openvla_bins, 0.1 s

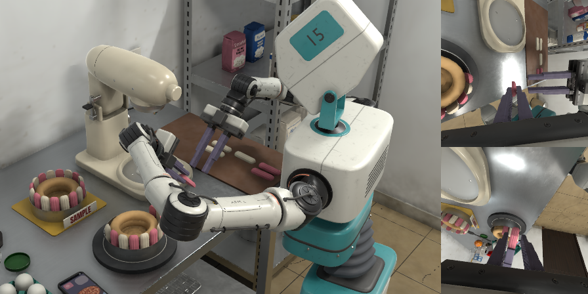R -57 52 1845, -48 87 -10, 80 39 -45, 32. L -104 78 1789, 39 38 84, 44 -88 20, 12. Camera 1204, 3 -84 -54

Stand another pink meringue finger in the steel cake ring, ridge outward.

136 123 144 145 114 123 64 119 129 124 112 113 109 23
